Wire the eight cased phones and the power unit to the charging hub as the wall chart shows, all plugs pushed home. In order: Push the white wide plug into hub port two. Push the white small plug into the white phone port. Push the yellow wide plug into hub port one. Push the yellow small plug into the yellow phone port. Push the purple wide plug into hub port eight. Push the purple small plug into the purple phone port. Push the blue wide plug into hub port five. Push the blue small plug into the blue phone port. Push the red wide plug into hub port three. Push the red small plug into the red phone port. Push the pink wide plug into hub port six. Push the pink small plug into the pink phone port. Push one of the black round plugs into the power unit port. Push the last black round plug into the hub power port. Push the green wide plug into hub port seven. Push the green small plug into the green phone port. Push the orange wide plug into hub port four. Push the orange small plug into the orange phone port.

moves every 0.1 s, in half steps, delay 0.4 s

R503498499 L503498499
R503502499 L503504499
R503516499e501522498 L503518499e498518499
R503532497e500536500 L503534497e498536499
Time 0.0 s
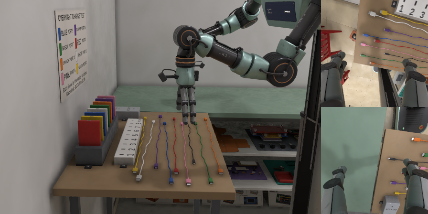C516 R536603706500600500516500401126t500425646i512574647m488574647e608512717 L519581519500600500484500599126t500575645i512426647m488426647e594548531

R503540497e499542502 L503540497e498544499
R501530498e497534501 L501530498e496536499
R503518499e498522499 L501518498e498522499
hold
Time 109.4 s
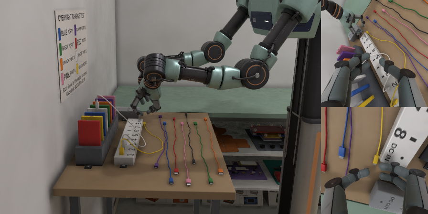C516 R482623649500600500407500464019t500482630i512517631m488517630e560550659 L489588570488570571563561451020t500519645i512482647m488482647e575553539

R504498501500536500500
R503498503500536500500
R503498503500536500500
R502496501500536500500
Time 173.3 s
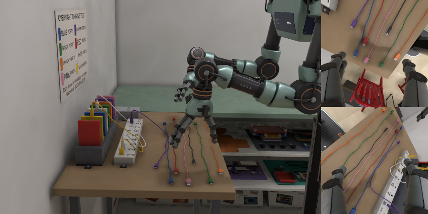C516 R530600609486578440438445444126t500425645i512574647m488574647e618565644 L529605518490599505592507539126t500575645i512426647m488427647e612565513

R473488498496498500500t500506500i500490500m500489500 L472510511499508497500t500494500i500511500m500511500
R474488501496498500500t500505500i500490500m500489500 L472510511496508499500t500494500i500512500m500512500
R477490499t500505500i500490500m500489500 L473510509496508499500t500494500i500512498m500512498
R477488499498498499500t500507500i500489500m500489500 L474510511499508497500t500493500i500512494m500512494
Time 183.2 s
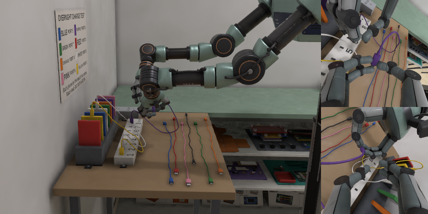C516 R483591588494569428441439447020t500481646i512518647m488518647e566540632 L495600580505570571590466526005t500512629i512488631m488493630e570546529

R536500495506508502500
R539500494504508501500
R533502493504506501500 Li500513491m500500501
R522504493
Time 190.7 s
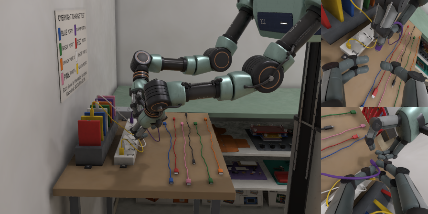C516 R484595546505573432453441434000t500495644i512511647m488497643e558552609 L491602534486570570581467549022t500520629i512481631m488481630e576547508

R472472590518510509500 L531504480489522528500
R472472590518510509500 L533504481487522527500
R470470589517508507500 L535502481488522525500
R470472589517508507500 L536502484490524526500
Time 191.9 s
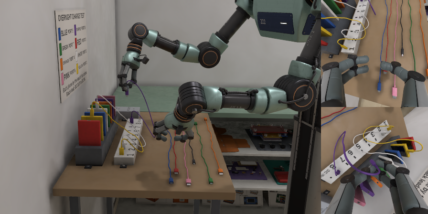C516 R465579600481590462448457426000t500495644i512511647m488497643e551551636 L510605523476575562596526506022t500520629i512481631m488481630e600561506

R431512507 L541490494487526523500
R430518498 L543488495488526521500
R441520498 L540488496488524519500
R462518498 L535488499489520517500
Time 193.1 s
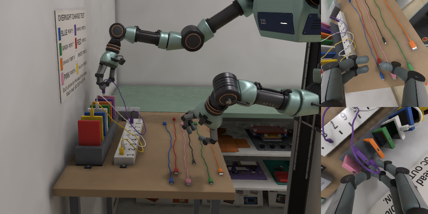C516 R440582614475593471446462425000t500495644i512511647m488497643e534533636 L529601519472578556573555460022t500520629i512481631m488481630e623565505

hold
R504498501
L503498499
hold
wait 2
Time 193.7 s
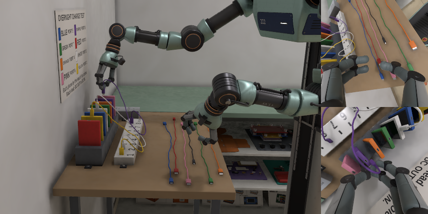C516 R440582614475593471446462425000t500495644i512511647m488497643e534533636 L529601519472578556573555460022t500520629i512481631m488481630e623565505

R504498501502502501500
R502502505
R504504506502500501500
R503502508502500501500
R503504508503502499500
R503504508504502500500
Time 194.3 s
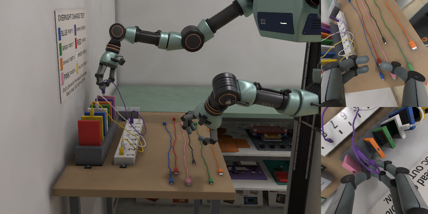C516 R440583615475593472445463425000t500495644i512511647m488497643e534533636 L529601519472578556573555460022t500520629i512481631m488481630e623565505

R504502506
R505504504502502501500
R503506503
R504506501
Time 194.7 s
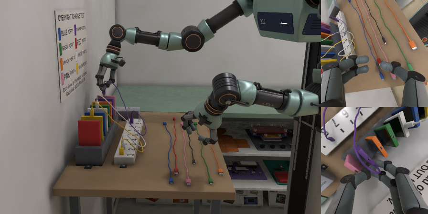C516 R440584617475593474444464425000t500495644i512511647m488497643e534534636 L529601519472578556573555460022t500520629i512481631m488481630e623565505

R503506499
R503508499
R504508500
R504506501
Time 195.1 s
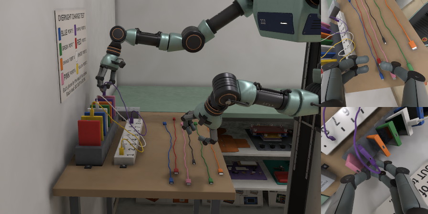C516 R440586617475593475444465425000t500495644i512511647m488497643e535534636 L529601519472578556573555460022t500520629i512481631m488481630e623565505

R506508502
R505510504
R505514504
R506516502
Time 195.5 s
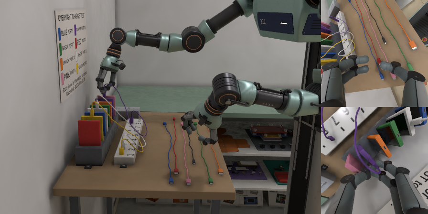C516 R440587617474593475444465425000t500495644i512511647m488497643e535534636 L529601519472578556573555460022t500520629i512481631m488481630e623565505

R507520503
R507522505
R507522505t500525484
R505520504t500522486i500470484
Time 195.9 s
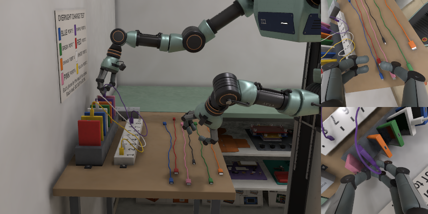C516 R440588617474593475444464425000t500496643i512511647m488497643e535534636 L529601519472578556573555460022t500520629i512481631m488481630e623565505

R506518502
R507520503
hold
Ri500469483
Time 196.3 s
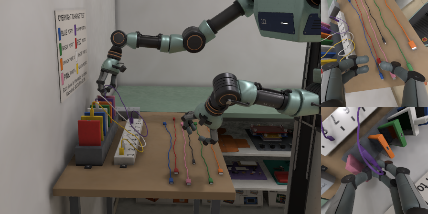C516 R440590618474593475444464425000t500498642i512513648m488497643e535535636 L529601519472578556573555460022t500520629i512481631m488481630e622565505

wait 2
R506508502501500498500
R504498501500500500500 L499498502
R502498501
Rt500516490i500475488m500488493
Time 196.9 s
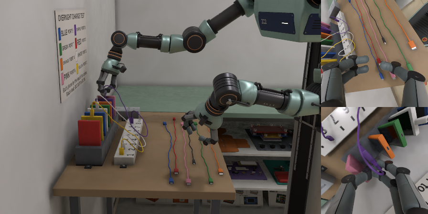C516 R440590618473593475444464425000t500498642i512513648m488497643e535535637 L529601519472578556573555460022t500520629i512481631m488481630e622565505

Rt500506497i500491497m500496498
Rt500499500i500501500m500501500
Rt500499500i500502500m500502500
Rt500498500i500503500m500502500
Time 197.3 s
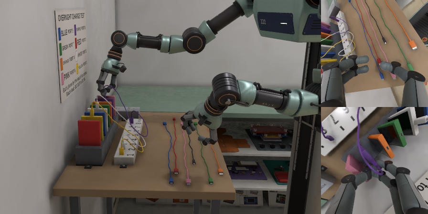C516 R440590618473593474444463425000t500498642i512513648m488497643e536536637 L529601519472578556573555460022t500520629i512481631m488481630e622565505

Rt500497500i500503500m500504500
Rt500490501i500507498m500515502
Rt500488502m500517503
Rt500489502i500502499
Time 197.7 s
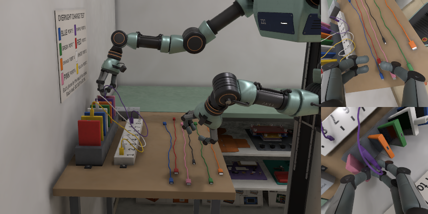C516 R440590618473593475444464425000t500495643i512515648m488499643e536536637 L529601519472578556573555460022t500520629i512481631m488481630e623565505

Ri500498500m500508502
Rt500497501
hold
hold
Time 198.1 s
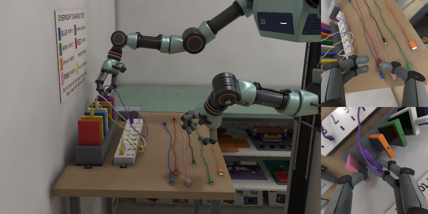C516 R440590618474593475444464425011t500487644i512520647m488510645e536536637 L529601519472578556573555460022t500520629i512481631m488481630e623565505

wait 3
R504496501
R507498503
R510496506501500498500
R513476510
R515452510
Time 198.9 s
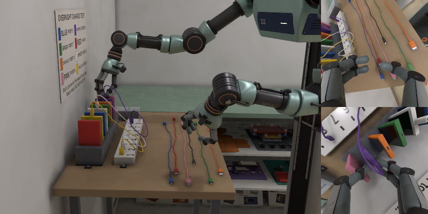C516 R440590618473593475444464425020t500481645i512519647m488517647e536536637 L529601519472578556573555460022t500520629i512481631m488481630e623565505

R528444505500502500500
R541448494500506500500i500499499
R561460481499512497500
R577472468500516496500
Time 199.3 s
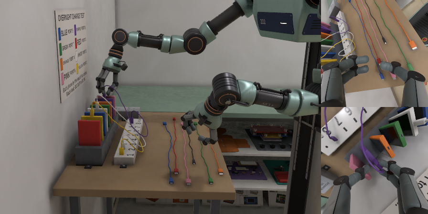C516 R442587619474593475444464425020t500481645i512519647m488518647e537537638 L529601519472578556573555460022t500520629i512481631m488481630e623565505

R581492467499522491500
R579508475500528489500
R574524481498532489500
R567534487498536489500
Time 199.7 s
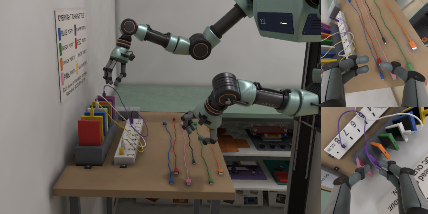C516 R452577617473593476439465429020t500481645i512518646m488518647e543542641 L529601519472578556573555460022t500520629i512481631m488481630e623565505

R563538492499536487500
R565538493499536487500
R565538493499536487500
R566538491500536489500
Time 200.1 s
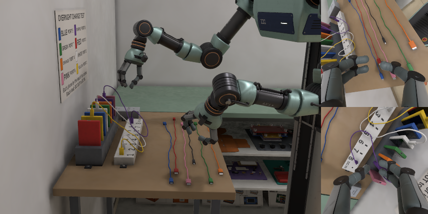C516 R468580612475595481423469444020t500481645i512518646m488518647e554552640 L529601519472578556573555460022t500520629i512481631m488481630e623565505

R565536493500536489500
R565536493499536487500
R562538494499536487500
R562536494500536489500
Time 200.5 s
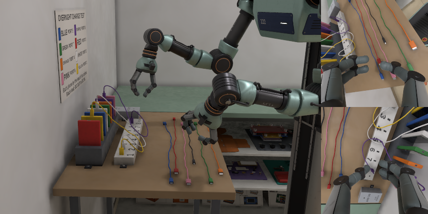C516 R482589610480597487408477468020t500481645i512518646m488518647e565558638 L529601519472578556573555460022t500520629i512481631m488481630e622565505

R562536494500534489500
R556532494500532489500
R543524495499524491500
R529516496500516494500
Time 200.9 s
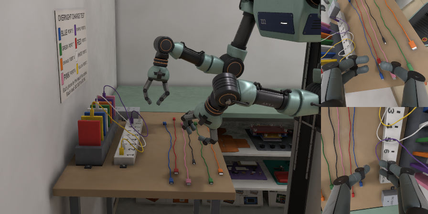C516 R496597609485599491401485495020t500481645i512518646m488518647e576563634 L529601519472578556573555460022t500520629i512481631m488481630e622565505

R515508499
R506500500500502500500
R502498501
hold
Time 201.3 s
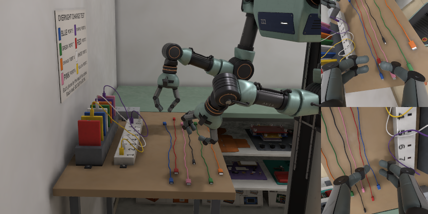C516 R506604608491599493402492516020t500481645i512518646m488518647e586565631 L529601519472578556573555460022t500520629i512481631m488481630e622565505

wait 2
B497497497
B490488487
B479477475
R506498513 B470467464
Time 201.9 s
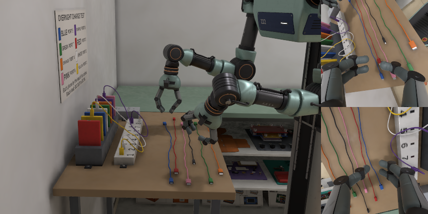C516 R507604607491599493402492518020t500481645i512518646m488518647e587565631 L529601519472578556573555460022t500520629i512481631m488481630e622565505

B464461458
B463460455
B465463458
B473471467
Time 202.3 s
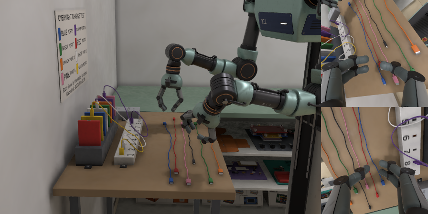C516 R511604616491599495403492521020t500481645i512518646m488518647e593565638 L529601527474578557572555457022t500520629i512481631m488481630e623565511

B483482479
B494493491
R494500489501500498500
R494500493
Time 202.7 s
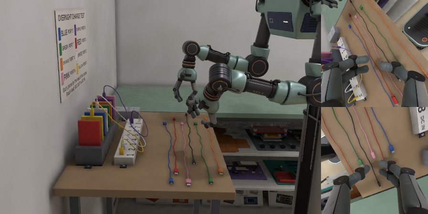C516 R530604654490599494406492534020t500481645i512518646m488518647e613565662 L537600563481578559565555448022t500520629i512481631m488481630e626565532

hold
hold
hold
hold
